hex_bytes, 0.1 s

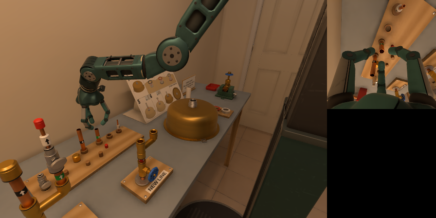R -280 353 580, 0 100 -1, 75 0 -67, 38, tips 0 -27 153, 24 14 153, -23 14 152. Base. Camera 467, 0 44 90, 100 -1 0

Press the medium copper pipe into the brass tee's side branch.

7F87FB86E800800800D06800800800800800800800800800800800800
